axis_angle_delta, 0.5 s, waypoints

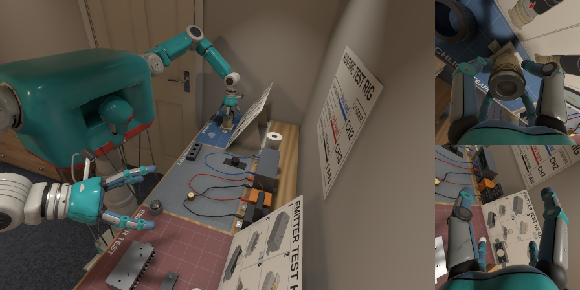R 464 -223 311, 60 72 -34, 79 -60 12, 126, tips 0 -73 123, 72 0 123, 0 72 123, -72 0 123. L 279 614 87, -1 -1 -100, 96 29 -1, 65, tips 0 39 123, 39 0 123, 0 -39 123, -39 0 123. Base. Camera 722 -418 664, -36 73 -58, 88 47 5

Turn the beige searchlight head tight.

left position: 0.0 -0.1 0.0; rotation: 0.01 0.01 1.00 62.5; gripper: 6.5; thumb: 0.0 0.0 0.0; index: 0.0 0.0 0.0; middle: 0.0 0.0 0.0; ring: 0.0 0.0 0.0
base: 0.0 0.0 0.0
